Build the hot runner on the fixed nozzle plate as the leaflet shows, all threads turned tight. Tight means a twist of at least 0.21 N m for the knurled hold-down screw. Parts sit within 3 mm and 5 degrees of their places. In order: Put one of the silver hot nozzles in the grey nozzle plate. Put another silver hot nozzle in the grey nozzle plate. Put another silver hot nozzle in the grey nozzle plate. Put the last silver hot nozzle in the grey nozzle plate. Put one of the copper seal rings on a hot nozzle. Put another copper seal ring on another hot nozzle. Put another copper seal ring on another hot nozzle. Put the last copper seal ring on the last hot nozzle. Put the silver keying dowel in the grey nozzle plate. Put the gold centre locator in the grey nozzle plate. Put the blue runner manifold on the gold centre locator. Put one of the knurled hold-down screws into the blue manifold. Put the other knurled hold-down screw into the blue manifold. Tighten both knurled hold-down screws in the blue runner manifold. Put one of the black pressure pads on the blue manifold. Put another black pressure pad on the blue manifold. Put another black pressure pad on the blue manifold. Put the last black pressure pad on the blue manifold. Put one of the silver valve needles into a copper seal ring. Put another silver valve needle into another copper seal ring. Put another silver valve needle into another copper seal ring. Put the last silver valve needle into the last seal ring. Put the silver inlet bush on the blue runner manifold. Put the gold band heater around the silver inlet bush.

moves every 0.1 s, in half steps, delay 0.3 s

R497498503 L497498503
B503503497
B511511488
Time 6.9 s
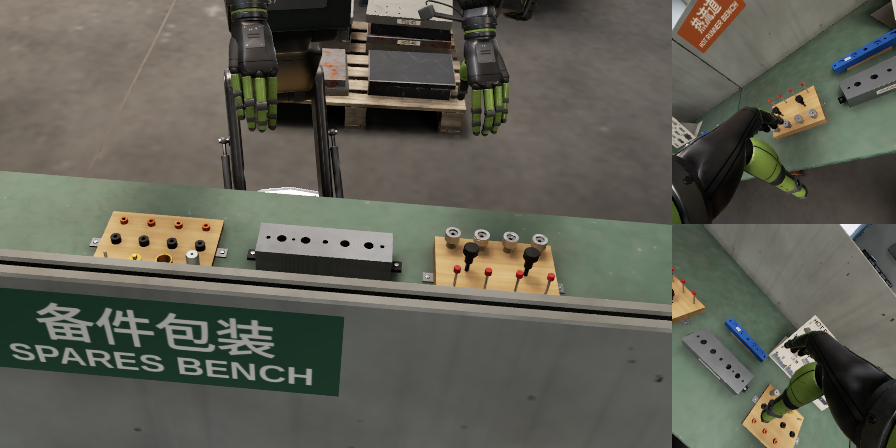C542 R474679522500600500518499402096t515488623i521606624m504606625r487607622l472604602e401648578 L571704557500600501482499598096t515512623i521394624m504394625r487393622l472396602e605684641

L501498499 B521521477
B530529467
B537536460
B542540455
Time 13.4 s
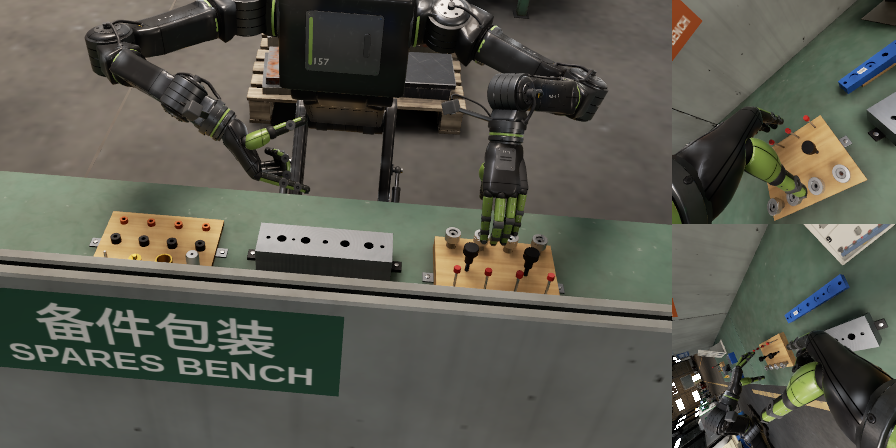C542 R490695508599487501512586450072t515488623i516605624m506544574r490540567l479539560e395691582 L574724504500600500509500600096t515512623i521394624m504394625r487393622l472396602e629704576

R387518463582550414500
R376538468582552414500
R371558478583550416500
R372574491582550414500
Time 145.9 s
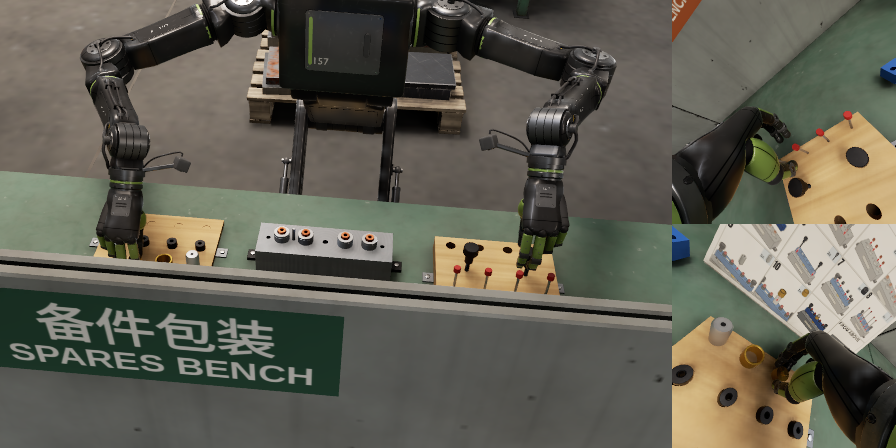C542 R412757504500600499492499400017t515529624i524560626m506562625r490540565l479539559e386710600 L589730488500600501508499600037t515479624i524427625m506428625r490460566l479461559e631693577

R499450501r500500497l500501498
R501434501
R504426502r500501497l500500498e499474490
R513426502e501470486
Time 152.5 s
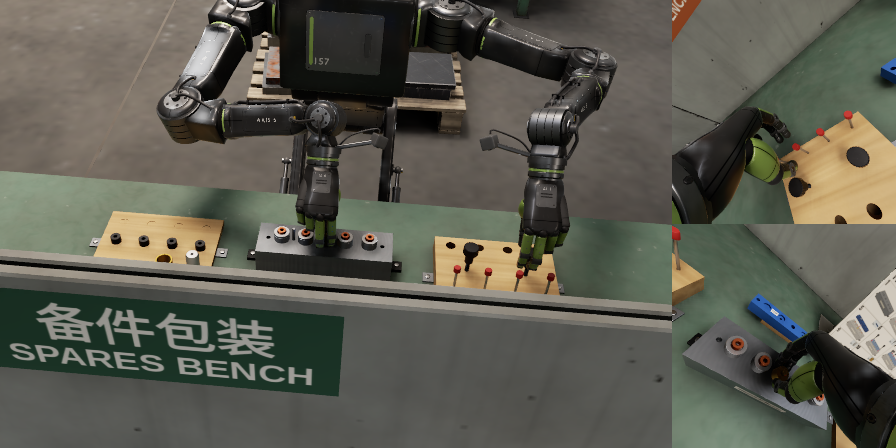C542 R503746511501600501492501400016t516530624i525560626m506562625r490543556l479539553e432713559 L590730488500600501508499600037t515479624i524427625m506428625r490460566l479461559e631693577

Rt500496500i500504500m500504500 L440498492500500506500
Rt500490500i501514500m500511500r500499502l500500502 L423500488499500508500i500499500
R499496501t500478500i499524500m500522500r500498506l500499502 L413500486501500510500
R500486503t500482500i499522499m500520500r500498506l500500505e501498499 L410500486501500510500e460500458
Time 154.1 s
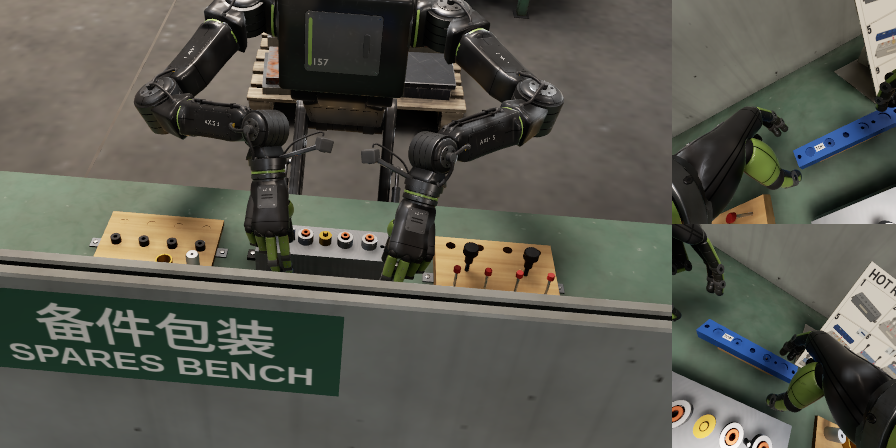C542 R483736487519598499492501400065t515507625i524586625m506587625r490540566l479539559e422709563 L526735476476597503508499600064t515493624i524414625m506414625r490460566l479461559e599696550

R495544494499500499500 L500540503
R500534503 L501528504
R498520504 L501516504
R500508503 L501506501
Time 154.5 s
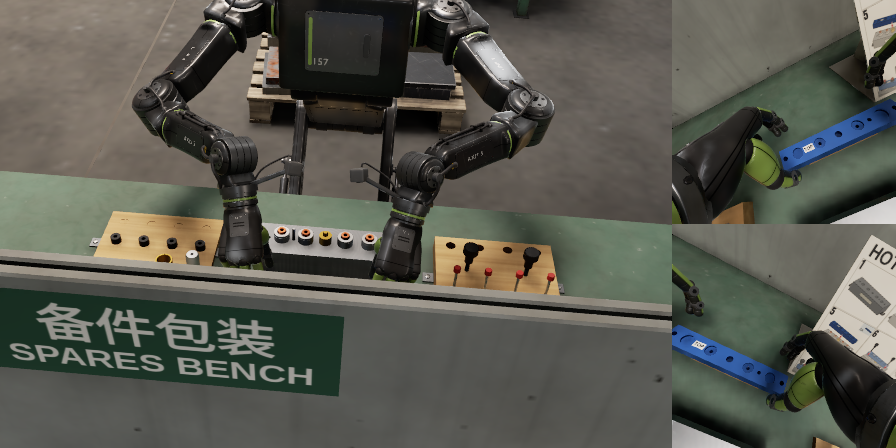C542 R476743478526597499491501400065t515507625i524586625m506587625r490540566l479539559e420712564 L523745476475597503508499600064t515493624i524414625m506414625r490460566l479461559e596701549

hold
hold
hold
hold
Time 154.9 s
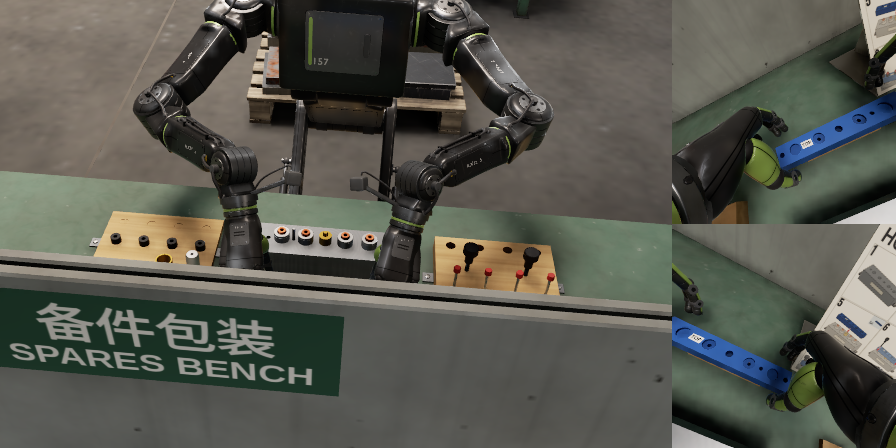C542 R476748479526597498492500400065t515507625i524586625m506587625r490540566l479539559e420715565 L523749476474597502508500600064t515493624i524414625m506414625r490460566l479461559e596703550

hold
R503496503
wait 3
R501508501497500500500t500508500i500495500m501495500 L499506501t500494500i500505500m500505500
R501518501 L496518501499500501500
R501530501t500503500i500495500m500495500 L497530503t500494500i500505500m500505500
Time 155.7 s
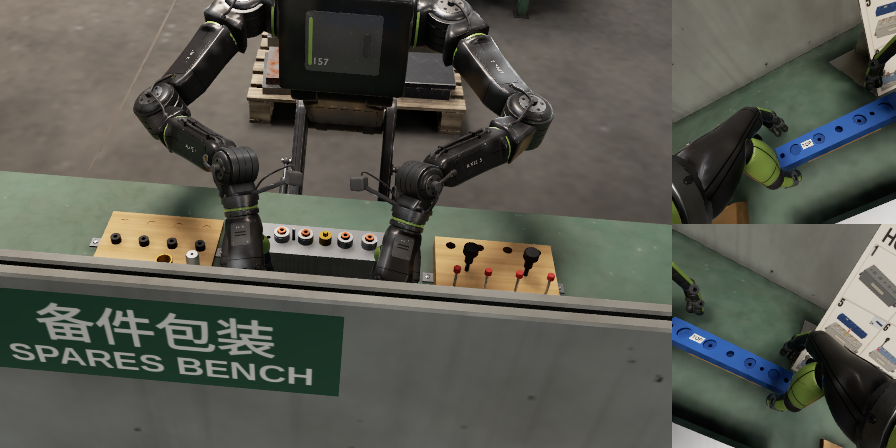C542 R476747479526597498492500400065t515507625i524586625m506587625r490540566l479539559e420715565 L523748476474597502508500600064t515493624i524414625m506414625r490460566l479461559e596703550

R501532501t500503500i500495500m500495500 L500534503t500499500i500501500m500501500
R500530503i499498500m500498500 L500530503t501493500i500504500m500503499r500500499
R500522503t501507499i499496500m500497499r500500498l500500499 L500522503t500497500i500503500m500503500r499500500
Rt500501500i500499500m500499500r499500500l500500501 L499510501t501490499i500505500m500505499r500500499l500500499
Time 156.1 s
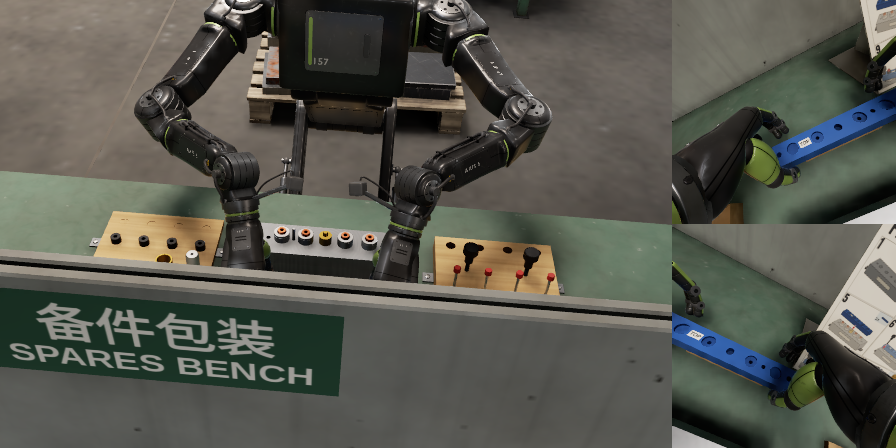C542 R476751478526597497492499400054t515513625i524582625m507582625r490540566l479539559e420717566 L522752476474597502508500600055t515488624i524418625m506419625r490460566l479461559e596705550

Rt500506499i500495500m500495499r500500499l500500499 Lt500501500i500501500m500500501r500500501l501500500
R501498501t500498500i500501500m500500501r500500501l500500501 Lm500499500
Ri500501500 Ll500500501
R500498503t500504500i500495500m500496500 Lt500496500i500505500m500505500
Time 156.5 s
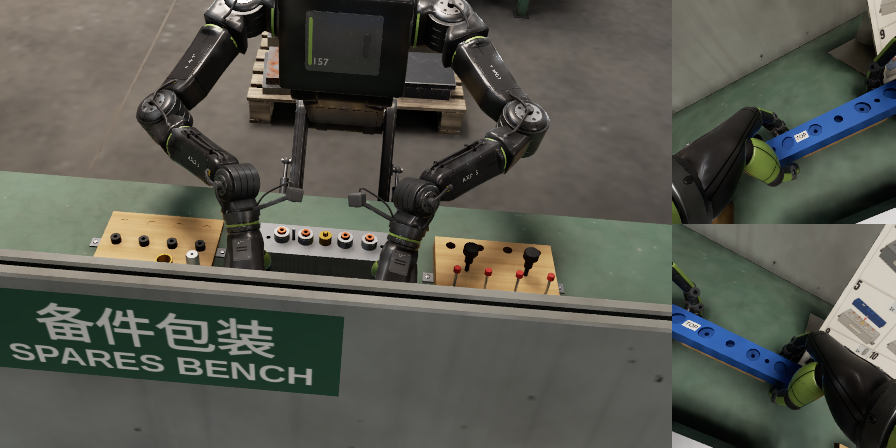C542 R476757478526597497492499400047t515517624i523578625m506579625r490540565l479539559e420720567 L522758476474596502508500600047t515484624i524421625m506421625r490460566l479461559e595708550

Rt500504500i500495500 L501498501t500495500i500505500m500505500
Rt500505500i500495500m500494500 Lm500505500
Rt500504500i500495500m500495500 Lt500496500i500505500m500505500r500500499
Ri500499500m500501500 Lt500497500m500505500
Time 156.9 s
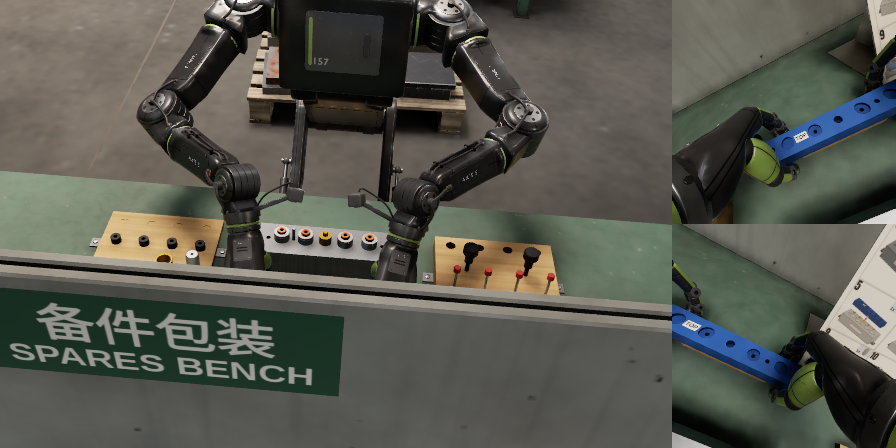C542 R477757478526597497492499400047t515516624i524578625m506578626r490540566l478539560e421720566 L522758475474596502508500600048t515484624i524422625m506421625r490460567l479461560e595708550

Rt500504500m500501500 Lt500497500i500505500m500505500
Rt501513497i499493498m500492497r500500499l500500499 Lt500493499i500503499m500503499
Rt502528491i498484496m499484495r500500497l501500497 Lt502477494i499511497m499510496r500499498l501500498
Rt504539483i498477493m499478491 Lt503463487i498518495m499517493r500500497
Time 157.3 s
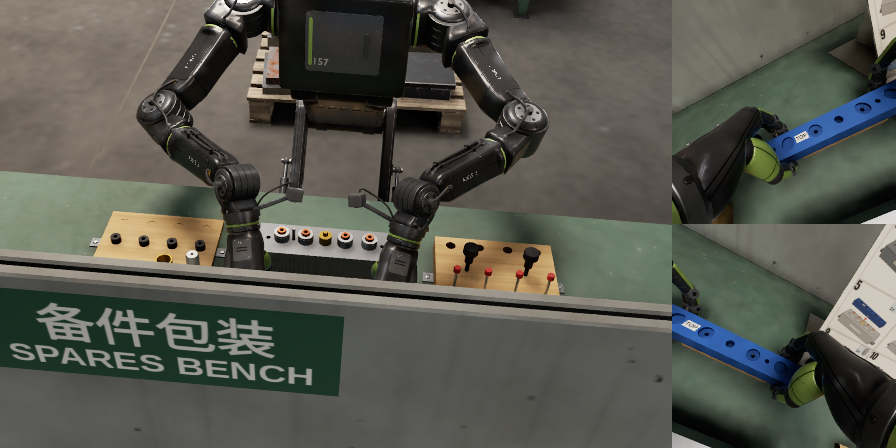C542 R476757478526597497492499400036t515522624i524573626m506573626r490540566l478539560e421720566 L522758475474596502508500600036t515479624i524429626m506428626r490460566l478461560e595708550

Rt504538484m499479492r500500497 Lt504461484i497520494m499519492l501500497
Rt504539483i498478493m499479492r500500497l501501497 Lt504460484i497522494m499520492r500500497l501500497
Lt504460483i497522493m499521492r500500497
Rr500500497 Lr500500497l500500498
Rr500500497l500500498 Li498522493r500500497l500500498
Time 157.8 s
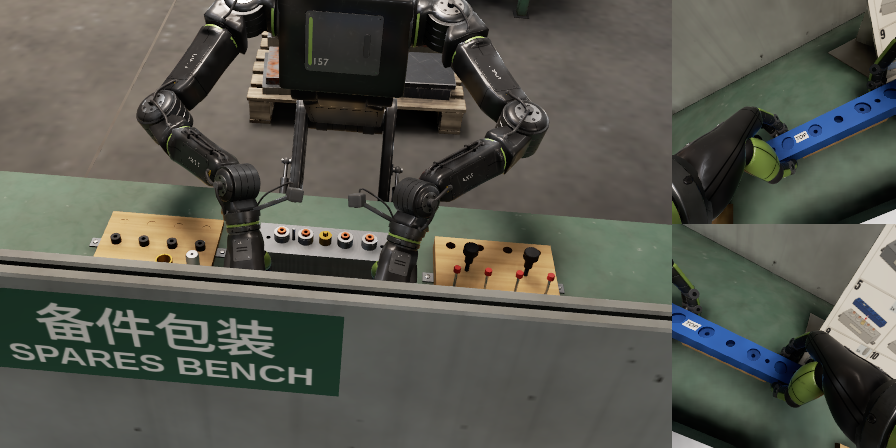C542 R476757478526597497492499400032t515525624i524571625m506571625r490540563l479539557e420720567 L522758475474596502508500600032t515476624i524430625m506429625r490460563l479461558e595708550

hold
Rr500501497l500500498 Lr500499497l500499498
hold
R501494501 L501494501
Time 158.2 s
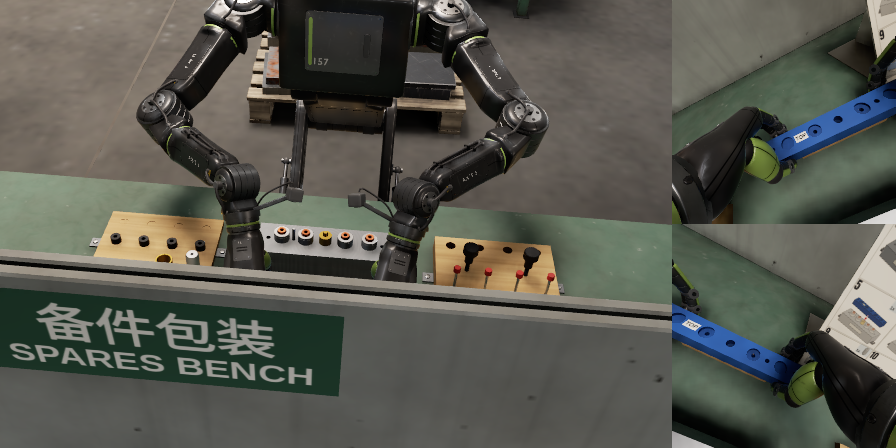C542 R476757479526597497492499400032t515525624i524571625m506571625r490540560l479540554e420720567 L522758475474596502508500600032t515476624i523430625m505430625r490460560l479461555e595708550

R501486501r500501499l500501499 L501486501r499499499l500499498
R500470503 L501470501
R500446503 L500446503
R498426504r499501499l500501499e495462488 L500426506r500499499l500499499
R499416508497500500500 L501416510
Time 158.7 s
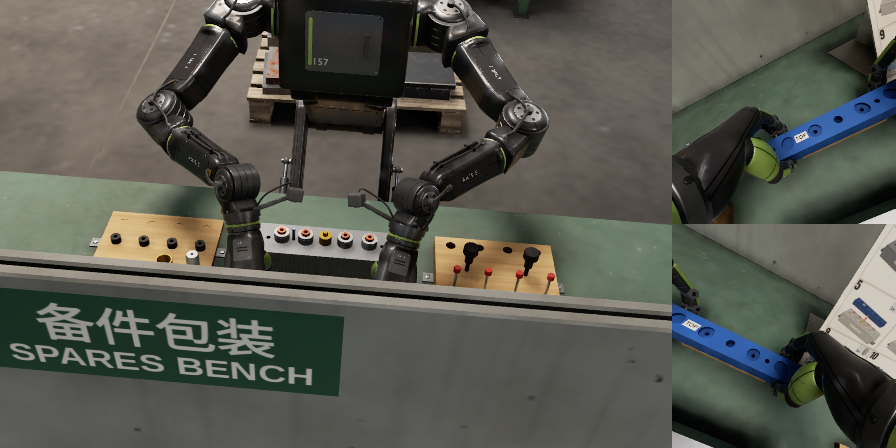C542 R476757478526597498492500400032t515525624i524571625m506571625r490541557l479540552e421719566 L522758475474597502508500600032t515476624i523430625m505430625r490459557l479460552e595708550

R499422520 L503422519e506466498
R501434534 L504432534e517470504
R503452551 L505452551e528476510
R504470565 L507470566
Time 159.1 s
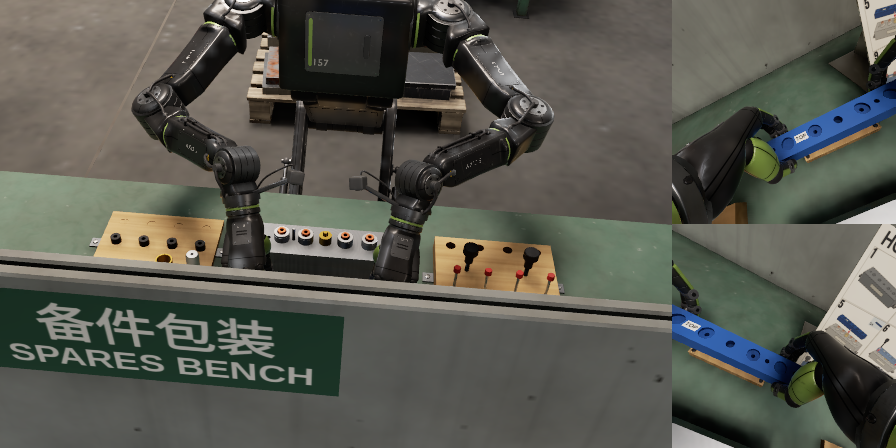C542 R477745479526597497492499400032t515525624i524571625m506571625r490542556l478542551e419713565 L522746476474597502508500600032t515476624i523430625m505430625r490458556l478458551e596703550

R507482574 L507482574
R507490577 L508490576
R505492575 L508494576
R505494575503500500500 L507494577503500500500
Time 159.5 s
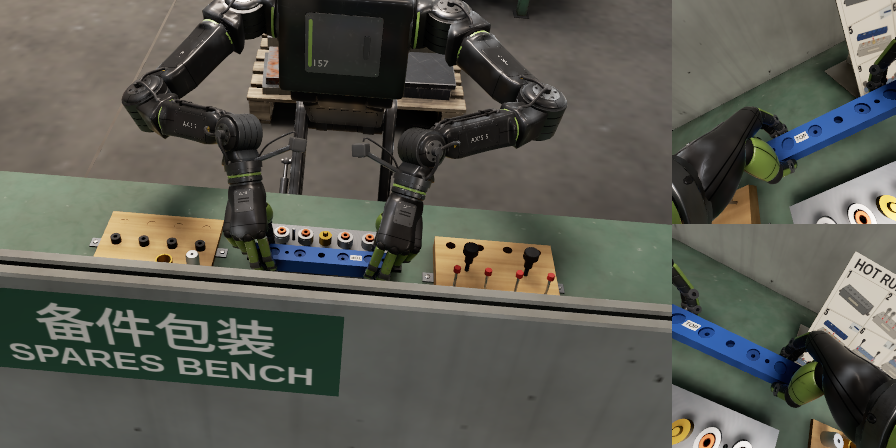C542 R477736489526597496491499400032t515525624i524571625m506571625r490542556l478542551e414711567 L523737486474597501508501600032t515476624i523430625m505430625r490458556l478458551e603698552

R504496568 L506494570
R503502558e482502519 L505500557e519498513
R502506538e486502515 L505506539e511500506
R500508518e494506508 L503510519e504504504
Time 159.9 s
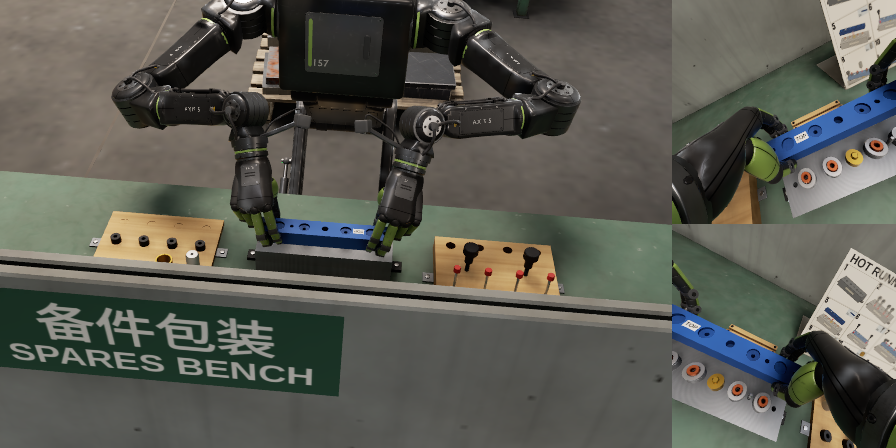C542 R479735505526597497491499400032t515525624i524571625m506571625r490542556l478542551e408713573 L525736502474597502508500600032t514476624i523430625m505430625r490458556l478458551e610699557

R500508506e498506504 L501508507e500506497
R499498501e499502501 L501498501e499500499
Le500500500
hold
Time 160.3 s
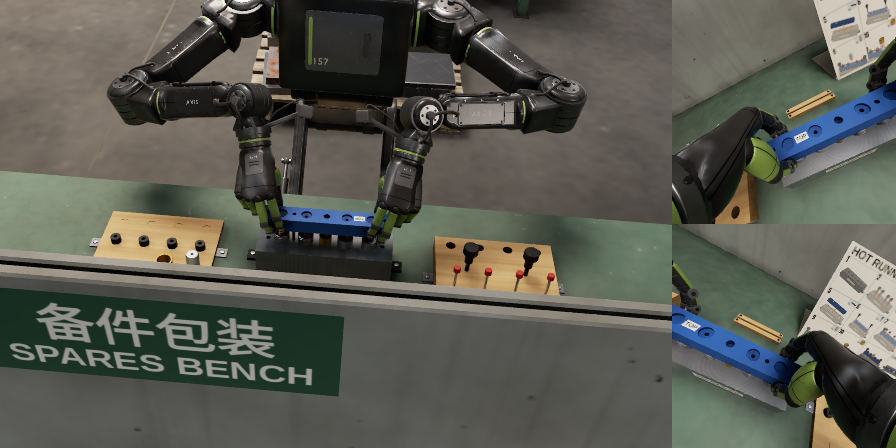C542 R480738514526597497491500400032t515525624i524571625m506571625r490542556l478542551e405715576 L526739511474597502508500600032t515476624i523430625m505430625r490458556l478458551e613700559

hold
hold
hold
hold
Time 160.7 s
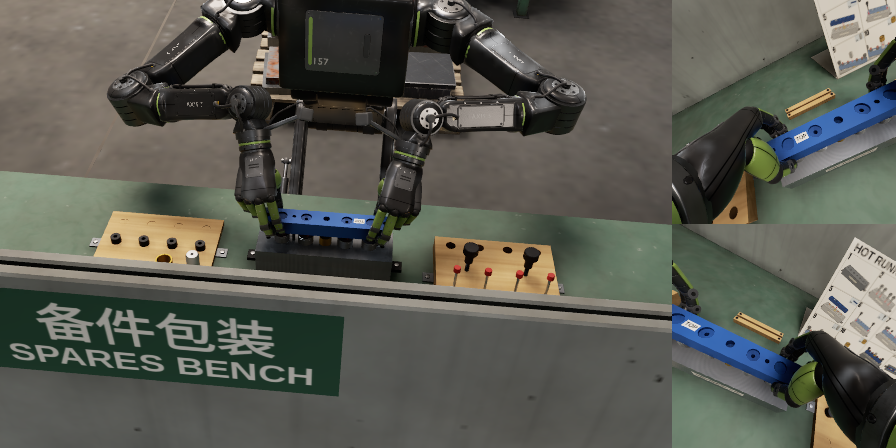C542 R480739513526597497491500400032t515525624i524571625m506571625r490542556l478542551e405715576 L526739510474597502508500600032t515476624i523430625m505430625r490458556l478458551e613700559

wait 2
R497494503 L500494503
R497496503 L499498501
R497498503 L499498501
L501496501
R500496503 L501496501
R500496503 L503496503
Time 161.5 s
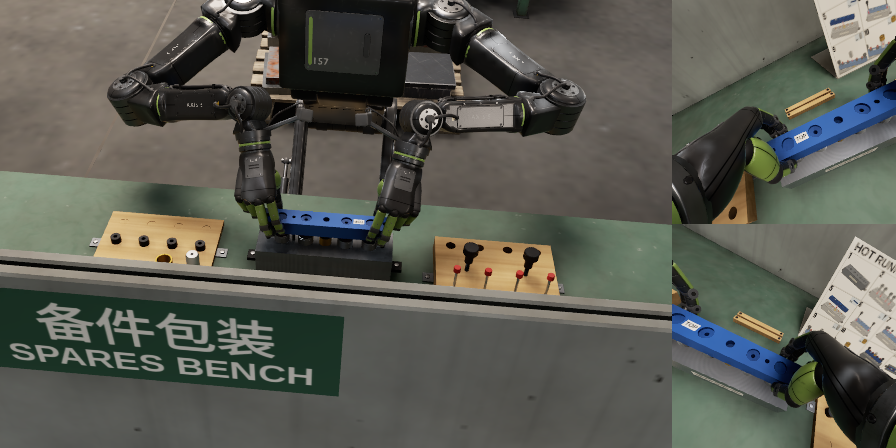C542 R479739513526597498491500400032t515525624i524571625m506571625r490542556l478542551e405715576 L525740510474597502508500600032t515476624i523430625m505430625r490458556l478458551e613700559

R498496504 L501496504
R498496504 L500496503
R498496504 L500496503
R500496503 L503496503
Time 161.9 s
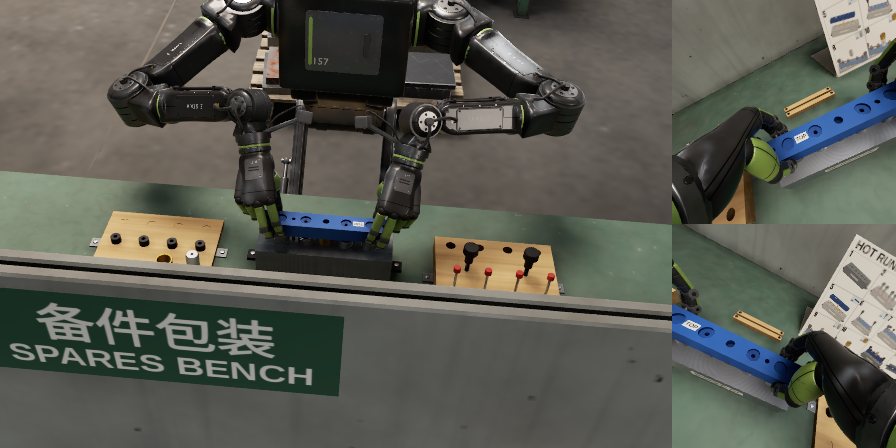C542 R479740513526597498491500400032t515525624i524571625m506571625r490542556l478542551e405716576 L525741510474597503508500600032t514476624i523430625m505430625r490458556l478458551e613701559

L503494503
hold
hold
L500492503
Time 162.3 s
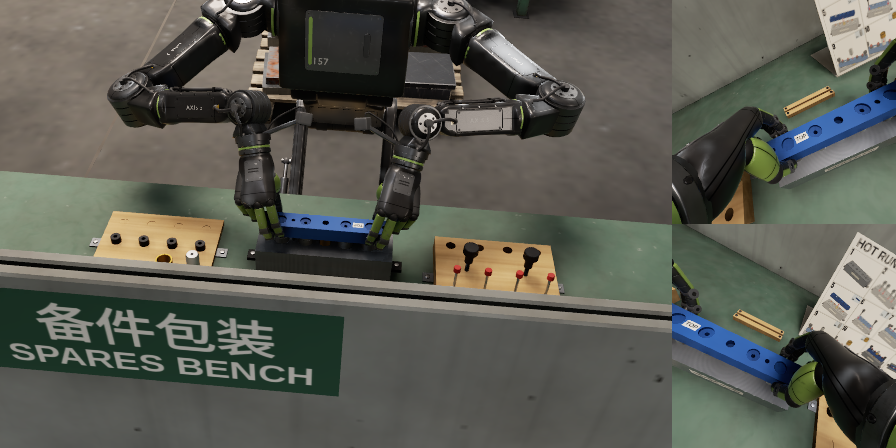C542 R479741513526597498491500400032t515525624i524571625m506571625r490542556l478542551e405716577 L525742510474597502508500600032t514476624i523430625m505430625r490458556l478458551e613701559

R497494503 L500494503
R498496504 L500496503
R500496503 L500496503
R500496503 L503496503
L503496503
hold
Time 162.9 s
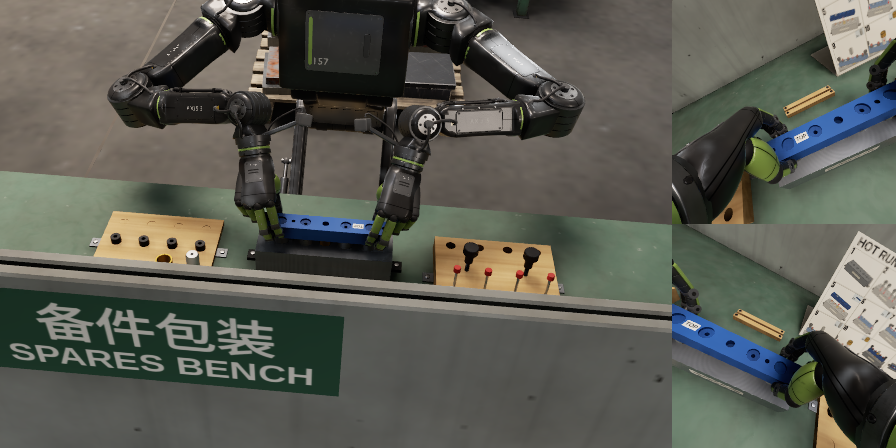C542 R479742513526597498491500400032t515525624i524571625m506571625r490542556l478542551e404716577 L525743510474597502508500600032t514476624i523430625m505430625r490458556l478458551e613702559

hold
R500498503t502521494i498488498m500489497 L500500503t502478494i499511497m501511496
Rt499500500i500499500m500499500 Lt499500500i500501500m500501500
Rt500498500i500502500m500502500 Lt500502500i500498500m500498500
Rt500496500i500504500m500504500 L500498503500502500500t500504500i500496500m499496500
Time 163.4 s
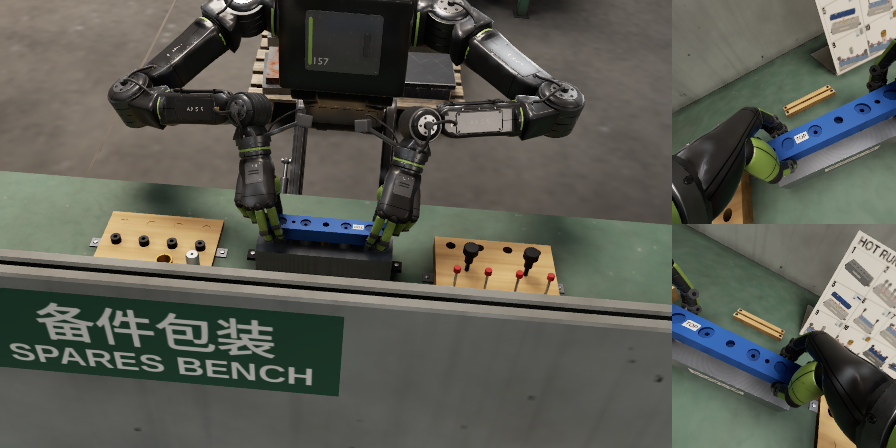C542 R479742513526597497491500400032t515525624i524571625m506571625r490542556l478542551e405717577 L525743510474597502508500600032t514476624i523430625m505430625r490458556l478458551e613702559

Rt500488499i500510499m500510499r500499502l500499501 Lt500511500i500490500m500490500r500501502l500501501
Ri500510500m500510500r500498506l501497503 Lt501511500i500489500m500489500r500503503l501503503
Rt500493500i500504500m500504500r500500505l500499504 L500500503t501506500i500495500m501495500r500501506l500501504
Rt500500501i500499500m500499500r500499503l500499503 Lt501500500r500501504l500501503
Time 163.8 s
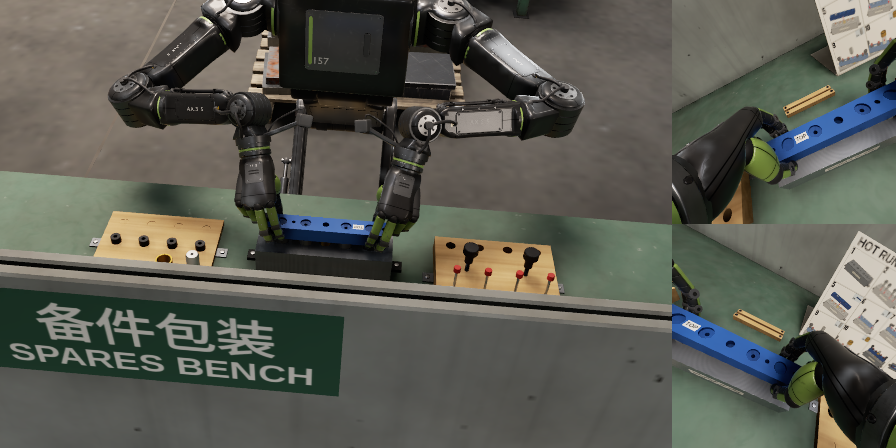C542 R479742513526597497491499400037t515522624i524574625m506574626r490542556l478542551e405717577 L525743510474596502508500600037t514479624i523427625m505427626r490458556l478458551e613702559

Ri500497500r500500502l501500505 Li500502500m501502500r500500503l501501506
Rt500502500r500500502 Lt500498500r500500502
Rr500500502l501499504 Lr500500502
Rr500500502l500500502 Lr500500502
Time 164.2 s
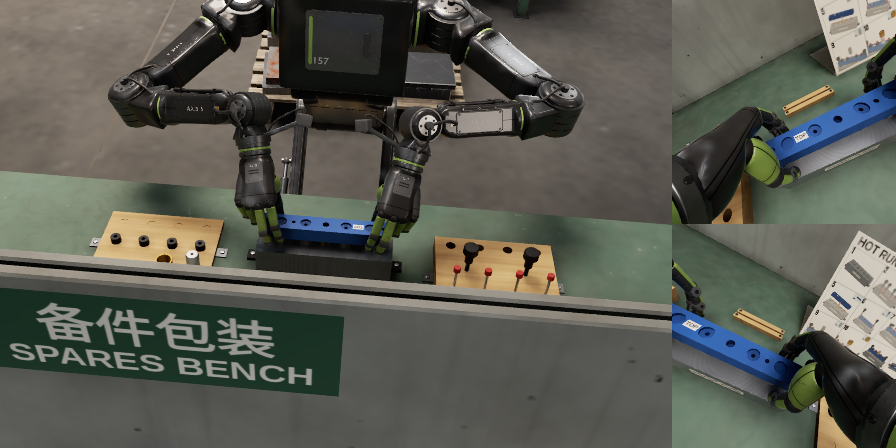C542 R479742513526597497491499400054t515512624i524581625m506581625r490541561l478540554e405717577 L525743510474596502509500600054t515488624i523419626m506419626r490460561l478460554e613702559

R500492503r500500502 L501490501r500500502
R500482503r500500502 L501480501r500500502
R499464501r500500502 L501462501
R496444501 L504442502r500500501e504470499
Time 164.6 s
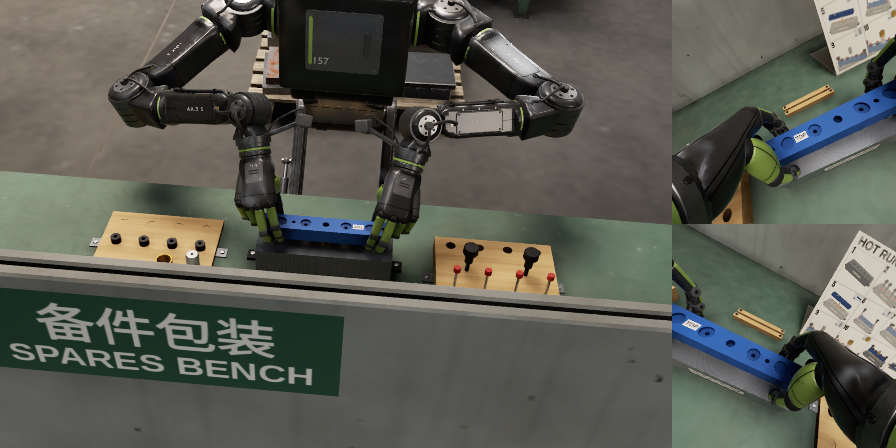C542 R479742513526597497491500400051t515514624i524579625m506580625r490541563l479539559e405717577 L525743510474596502509500600052t515486624i523420626m506420626r490460563l479461559e613702559

R471444504500500503500 L528444499500500497500e515464508
R436464509499500508500e462470526 L566466493499500493500
R411484512501500510500 L591488489499500490500
R403490511502500511500 L600492486498500489500
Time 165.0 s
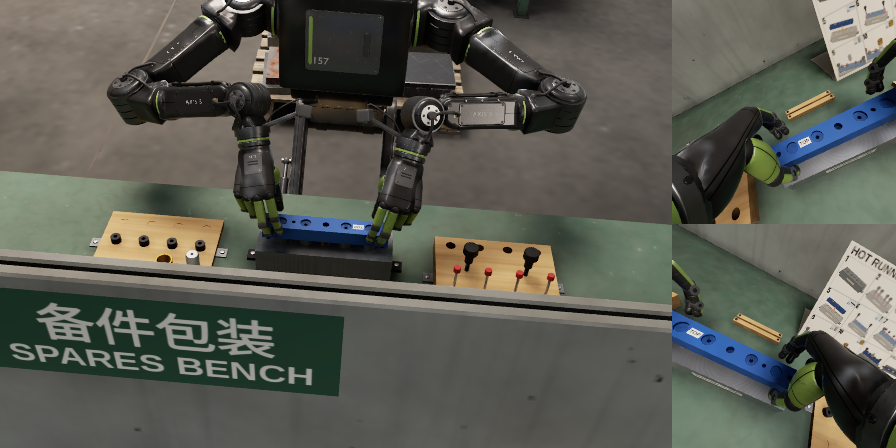C542 R479735513526597497491500400051t515514624i524579625m506580625r490540566l479539559e405713576 L526736510474596502509500600051t515486624i523420626m506420626r490460566l479461559e613698559

R402496510502500511500 L600498486499498490500
R400496508501500513500 L602498485499498490500
R402496510501500513500 L602498485498500489500
R402496510501500510500 L600498486498500489500
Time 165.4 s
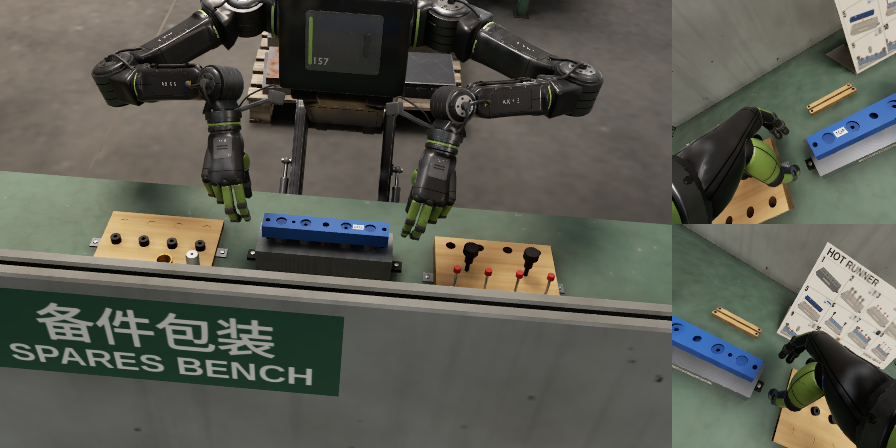C542 R464730515520598497491499400051t515514624i524579625m506580625r490540566l479539559e395708584 L541732508479598502509500600051t515486624i523420626m506420626r490460566l479461559e623695567

R402494510501500510500 L601498488498500489500
R400496511501500513500 L601498488501500489500
R407498510501500513500 L600498486501500489500
R416500508501500510500 L599498488498500489500e520492535
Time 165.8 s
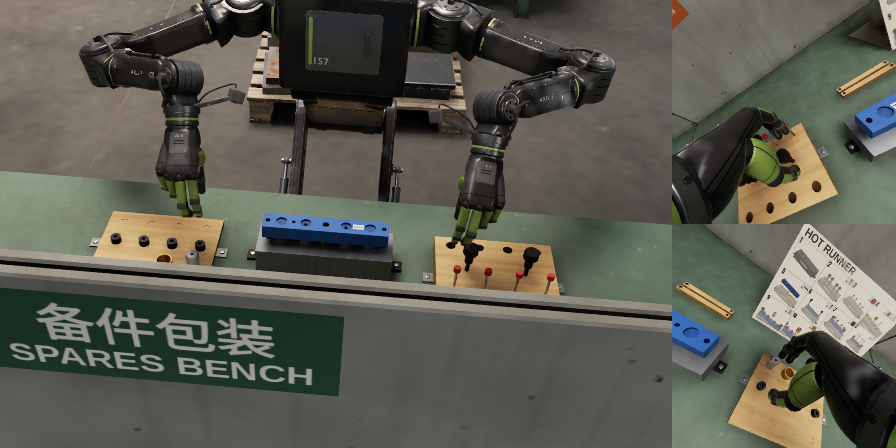C542 R439730517510599498491499400051t515514624i524579625m506580625r490540566l479539559e387705596 L566732504488599500508501600051t515486624i523420626m506420626r490460566l479461559e632694578

R439504506501500507500 L587504490498498491500e515492529
R467514505 L563514493499498493500
R487516503 L537520497499500496500
L516518500
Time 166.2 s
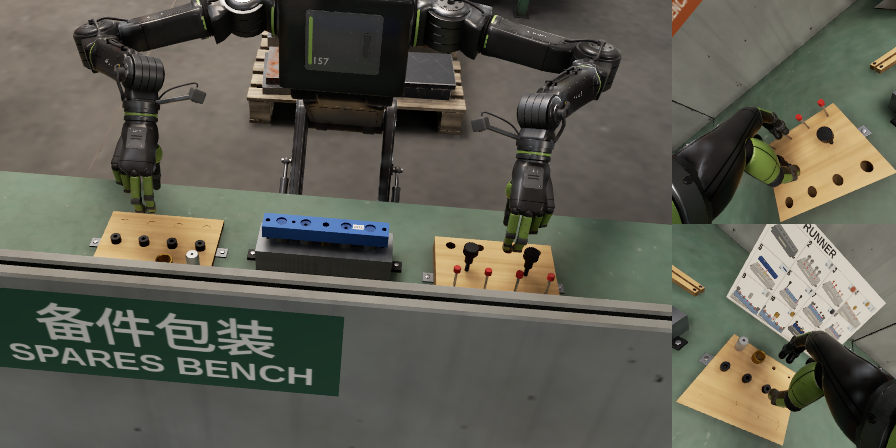C542 R421730518502600499492499400051t515514624i524579625m506580625r490540566l479539559e382702607 L586732501495600500509500600051t515486624i523420626m506420626r490460566l479461559e637694587

L503510500
L499504501
hold
hold
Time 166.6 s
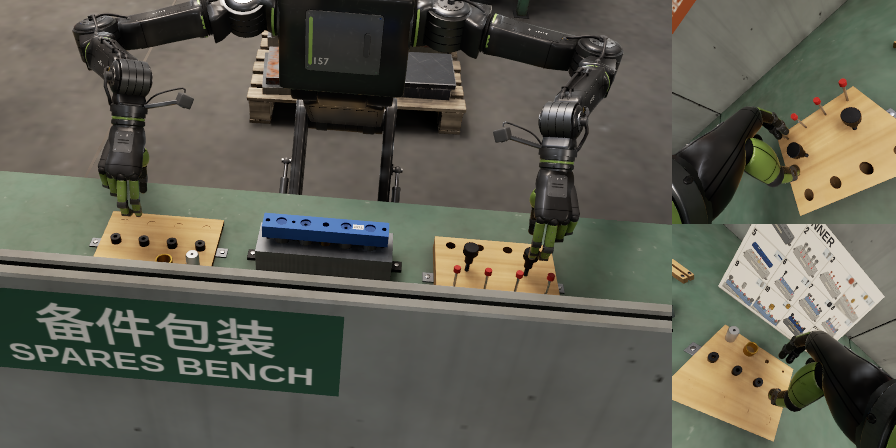C542 R414733519500600499492499400051t515514624i524579625m506580625r490540566l479539559e381702610 L598735500499600499508501600051t515486624i523420626m506420626r490460566l479461559e638694590

L499504501t500495500i501505500m500506500
L499510499
L499518499501500499500i500505500m500506500
L497522500t500496500i500506500m500506500
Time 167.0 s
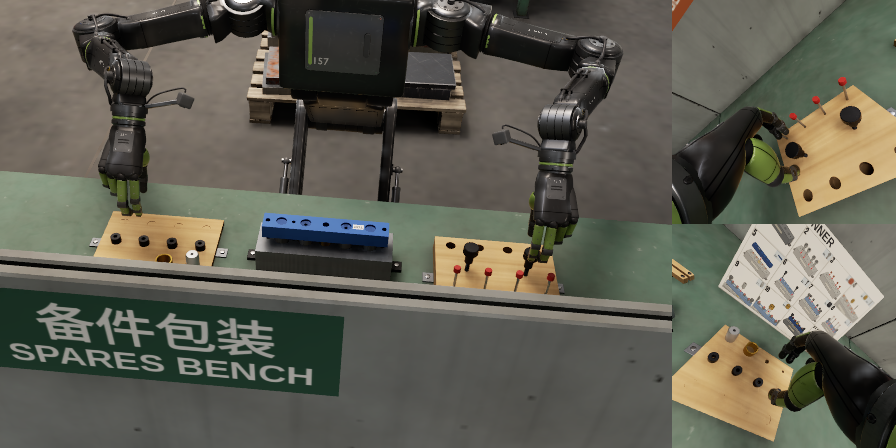C542 R414733519500600499492499400051t515514624i524579625m506580625r490540566l479539559e381702610 L598736500500600499508501600051t515486624i523420626m506420626r490460566l479461559e638694590

L499520501t500496500i500506500m500506500
L500514503t500496500i500506500m500506500
Lt500496500i500506500m500506500
Lt500496500i500506500m500506500
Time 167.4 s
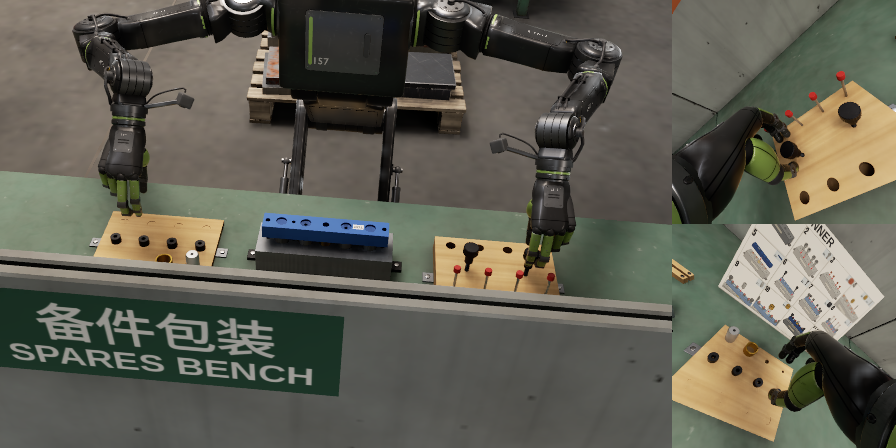C542 R414733519500600499492499400051t515514624i524579625m506580625r490540566l479539559e381702610 L597741499500600500508500600038t515481625i524427626m506428626r490460566l479461559e638695589

Lt500495500i500506500m500506500
Lt500495500i500506500m500503500
Lt499498500i500506500m500500499
Lt500496499i499502499m500503498
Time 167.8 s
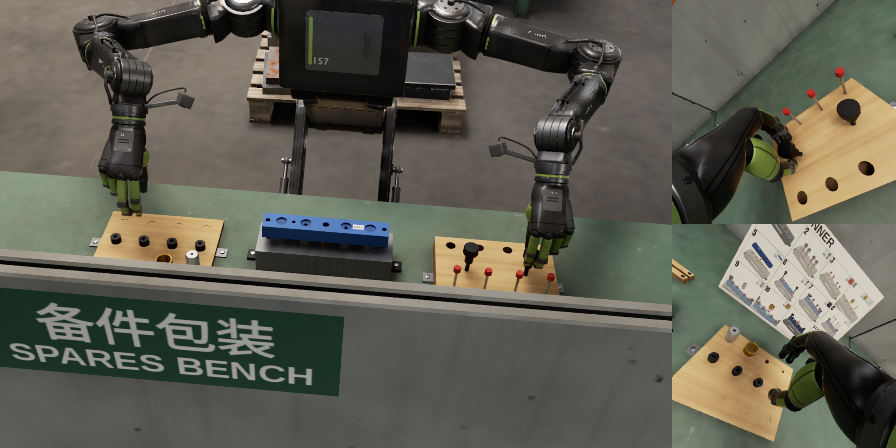C542 R414732519500600499492499400051t515514624i524579625m506580625r490540566l479539559e381702610 L597742499500600500508500600026t516476625i524435626m506435626r490460566l479461559e638695590

L500500503t501489497i499505498m500507497r500499498l500499498
Lt501486496i499505497m500508497r500500497l500500497
Lt501487497i499506498l501500497
Li499506498m499507498r500500497l501500497
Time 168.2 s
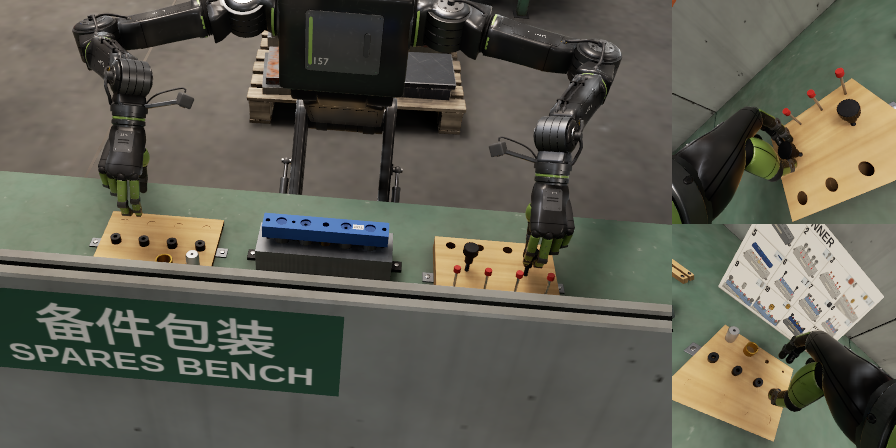C542 R414733519500600499492499400051t515514624i524579625m506580625r490540566l479539559e381702610 L597742499500600500508500600023t515475625i524438626m506436625r490460566l479461559e638695590

L500496500r500500497
L500486500l500500498
L500470503r500500497l500500498
L500448503
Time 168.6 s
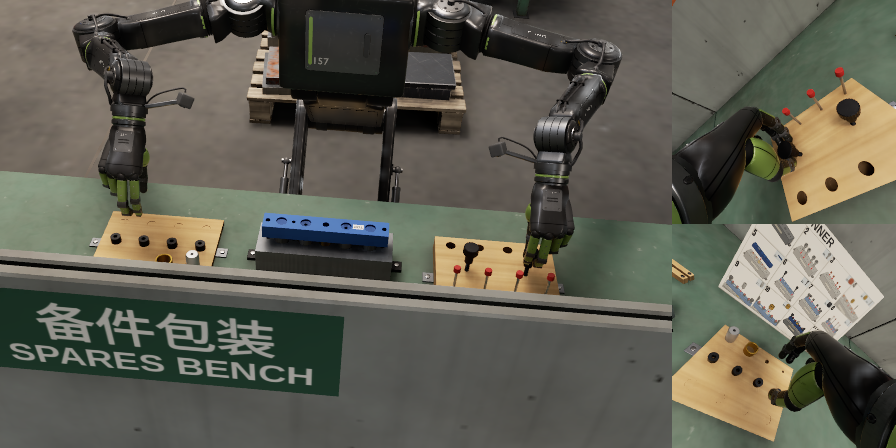C542 R414733519500600499492499400051t515514624i524579625m506580625r490540566l479539559e381702610 L597743499500600500508500600021t515474624i524438625m506437625r490460562l479461556e638695590

L499430501r500499497l500499498
L499424501t501486496i499507498m500508497
L499422501t501484496i499508498m500509497
L491424502t501482495r499499499l500499499
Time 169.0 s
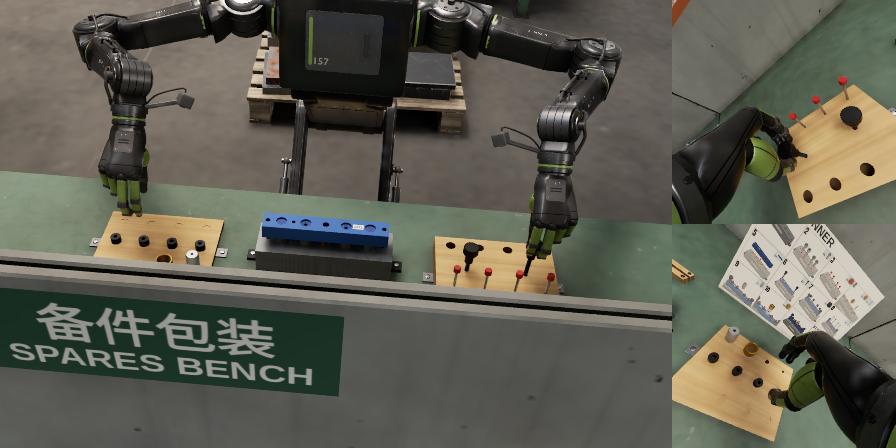C542 R414732519500600499492499400051t515514624i524579625m506580625r490540566l479539559e381702610 L598735499500600500508500600021t515474624i524438625m506437625r491460559l479461553e638694590

L477428504m500509496
L446446508l500499499e485476474
L417468512i498508497r500499499l500499499e478480463
L400484514
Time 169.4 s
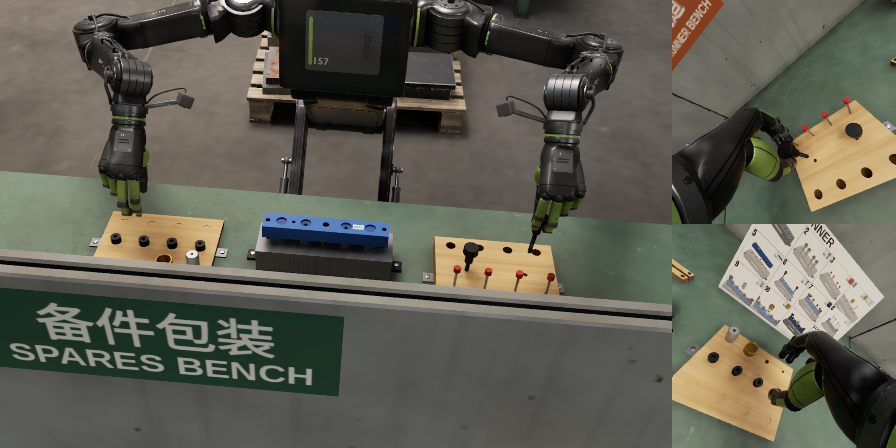C542 R414732519500600499492499400051t515514624i524579625m506580625r490540566l479539559e381702610 L596719499500600500508500600021t515473624i524438625m506437626r490459557l479459552e637691587

L394494513
L394498513503500500500
L396498515
L396498515e448484444
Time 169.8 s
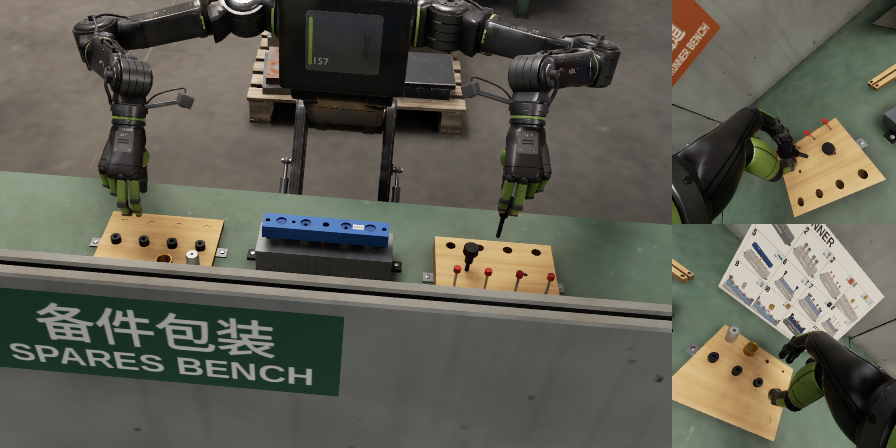C542 R414733519500600499491499400051t515514624i524579625m506580625r490540566l479539559e381702610 L578713501500600500508500600020t515473624i524439625m506438625r490458556l478458551e632688579

L394498516
L394496516
L396498515
L397498513
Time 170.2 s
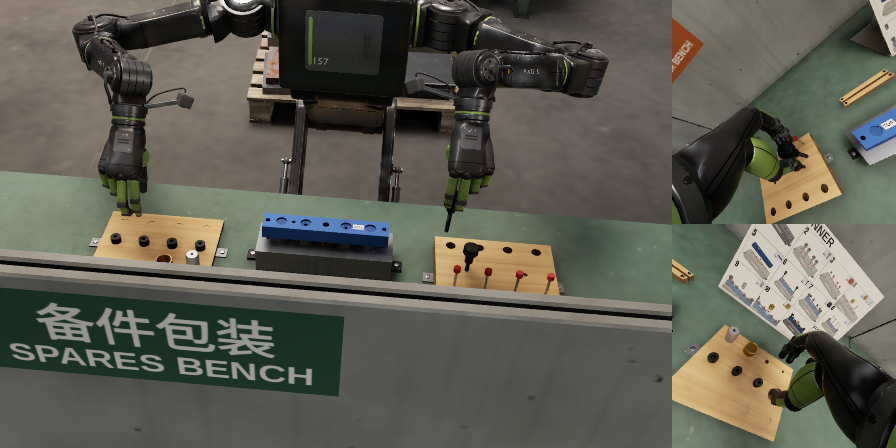C542 R414733519500600499492499400051t515514624i524579625m506580625r490540566l479539559e381702610 L558713504501600501508499600020t515473624i524439625m506438625r490458556l478458551e622685567

L397498513501500499500e419482454
L396496515e416480459
L397496516e410482465
L397498516
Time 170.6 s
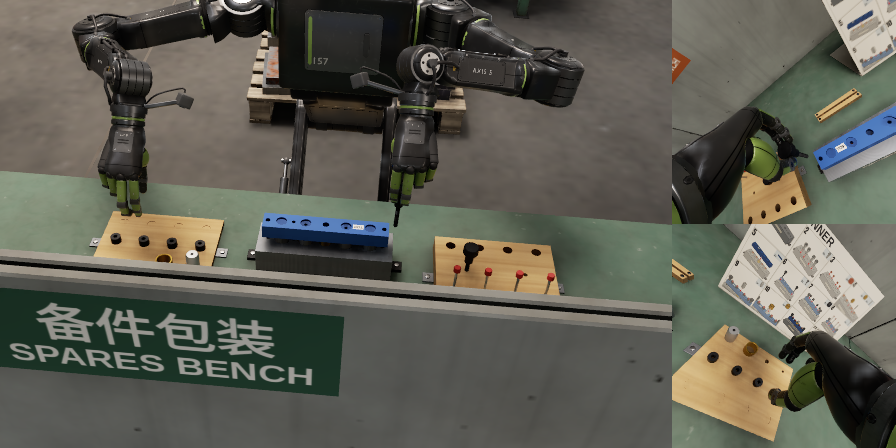C542 R414733519500600499492499400051t515514624i524579625m506580625r490540566l479539559e381702610 L531713507501600501508499600020t515473624i524439625m506438625r490458556l478458551e607683555

L398496515
L398496515501500501500
L398498515
L398498515e398488497
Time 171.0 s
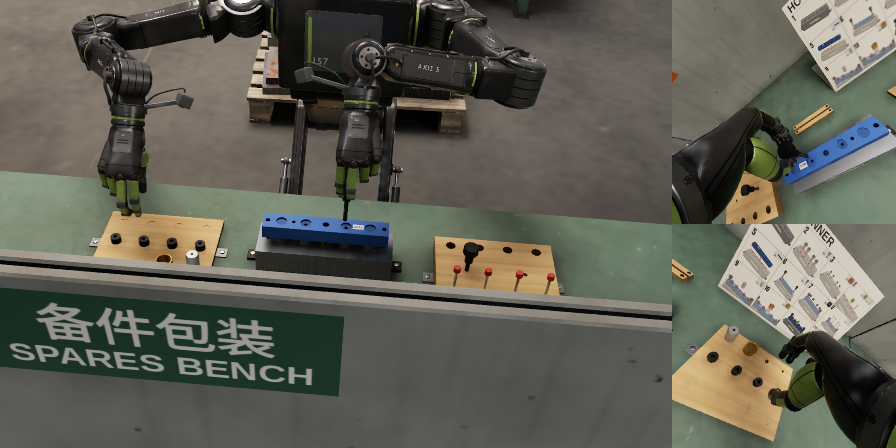C542 R414733519500600499491499400051t515514624i524579625m506580625r490540566l479539559e381702610 L508713510502600502508498600020t515473624i524439625m506438625r490458556l478458551e587679547

L403498514
L420500512
L443506511
L473512505
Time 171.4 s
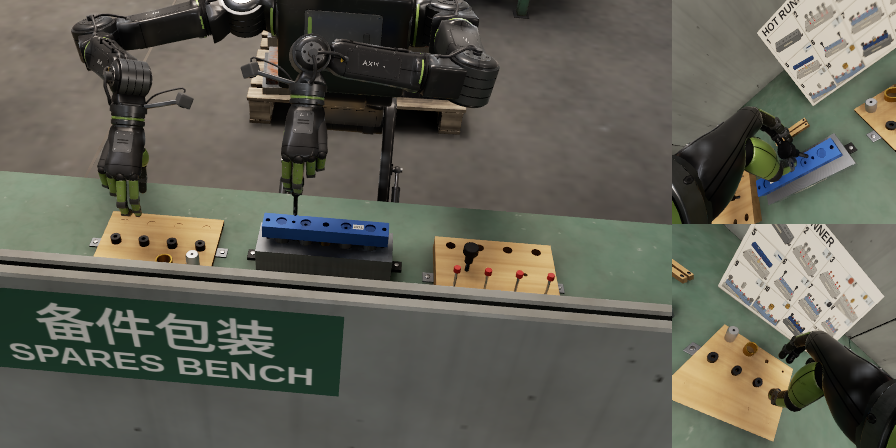C542 R414733519500600499491499400051t515514624i524579625m506580625r490540566l479539559e381702610 L485713512501600503508497600020t515473624i524439625m506438625r490458556l478458551e565677544

L494512502
L503506500500500500500
hold
hold
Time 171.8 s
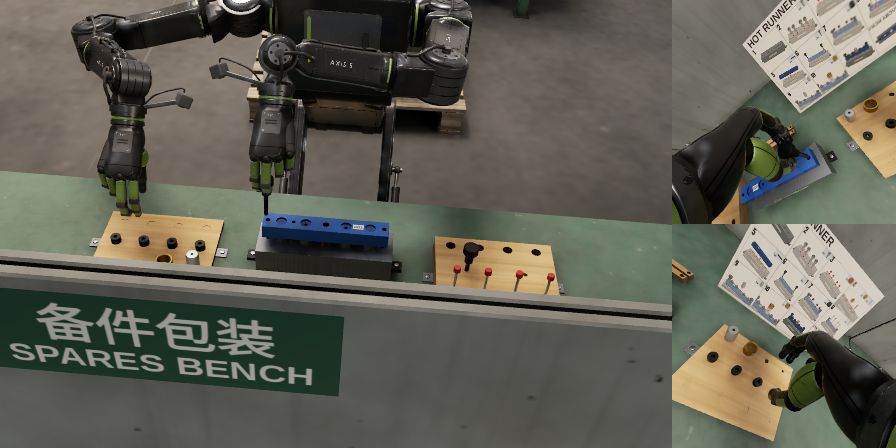C542 R414733519500600499491499400051t515514624i524579625m506580625r490540566l479539559e381702610 L474716514501600503508497600020t515473624i524439625m506438625r490458556l478458551e552678545

hold
L503498503
Lt502482495r500499500l501501502
Lm500508497
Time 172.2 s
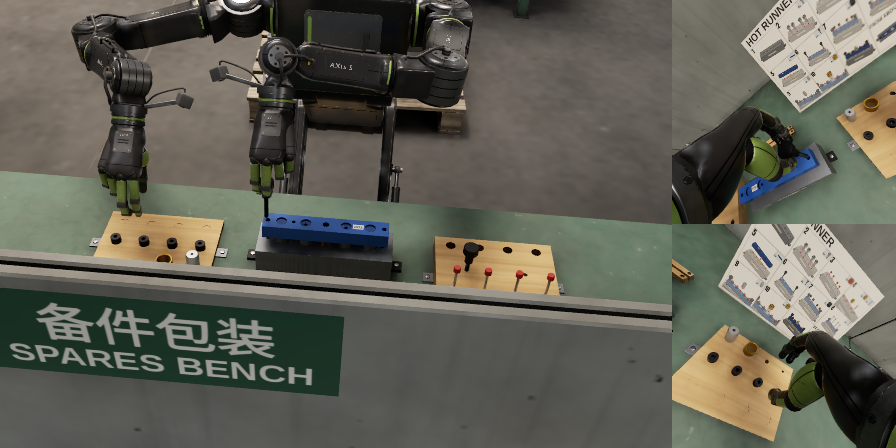C542 R414733519500600499492499400051t515514624i524579625m506580625r490540566l479539559e381702610 L474716514502600503508497600020t515473624i524439625m506438625r490458556l478458551e552678545

hold
Ll501501501
Lm499508497
Ll501501501
hold
